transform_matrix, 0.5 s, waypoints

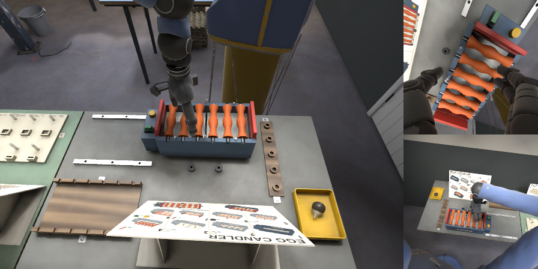R 605 -107 1005, 0 0 -100, -76 -65 0, 116, tips 0 -73 177, 15 66 178, -15 66 178. Base. Camera 1013 112 1570, -52 -20 -83, -34 94 -2
matrix: 0.653 -0.757 -0.004 0.605 -0.757 -0.653 0.004 -0.107 -0.006 0.000 -1.000 1.005; gripper: 0.116; thumb: 0.000 -0.073 0.177; index: 0.015 0.066 0.178; middle: -0.015 0.066 0.178
base: 0.000 0.000 0.000

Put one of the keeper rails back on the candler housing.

matrix: -0.304 -0.953 0.002 0.648 -0.953 0.304 0.001 -0.189 -0.002 -0.002 -1.000 1.007; gripper: 0.078; thumb: 0.000 -0.056 0.177; index: 0.015 0.043 0.172; middle: -0.015 0.042 0.172
